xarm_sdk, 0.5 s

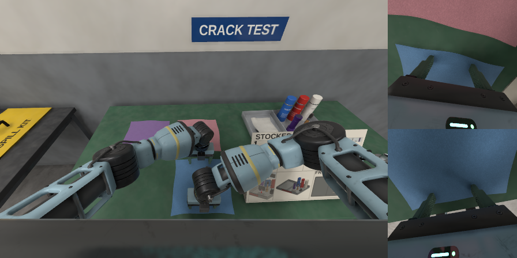R 281 -33 15, 1 0 -100, 2 -100 0, 86. L 483 -29 14, 0 1 -100, 2 -100 -1, 86. Base. Head 0 46. Camera 95 0 641, 70 0 -72, 0 -100 0
right.set_servo_cartesian([281.2, -33.3, 15.1, -179.8, -0.5, 1.1])
right.set_gripper_position(661)
left.set_servo_cartesian([483.4, -29.3, 14.3, -179.4, -0.1, 1.1])
left.set_gripper_position(661)
base.move(0.0, 0.0, 0.0)
head.move(0.1, 45.8)

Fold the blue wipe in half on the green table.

right.set_servo_cartesian([281.0, -33.2, 11.7, -179.5, -0.5, 1.1])
right.set_gripper_position(583)
left.set_servo_cartesian([482.5, -29.3, 11.3, -179.4, -0.1, 1.1])
base.move(0.0, -0.1, 0.0)
head.move(0.0, 45.8)
